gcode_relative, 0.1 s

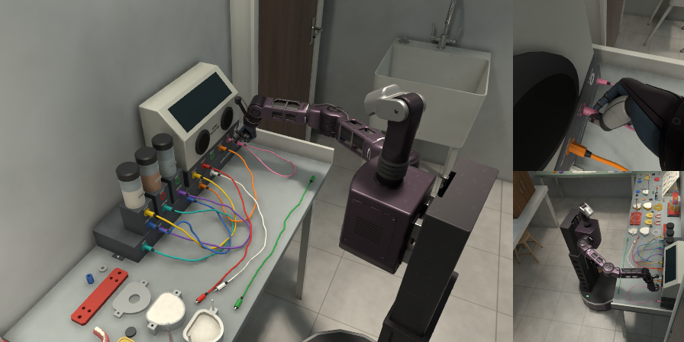R 703 -239 108, 47 54 -70, 10 -82 -57, 1, tips 12 30 104, 13 50 106, 5 38 52, -9 36 47, -18 35 42. Base. Camera -154 791 1012, 46 -63 -62, -81 -59 0

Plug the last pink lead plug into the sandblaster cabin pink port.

G91 G1 X-1.8 Y-1.8 Z0.5 A0.0 B0.0 C0.0 S0.0
M100 (thumb) -3.4 -12.7 8.8
M100 (index) -3.1 13.0 9.3
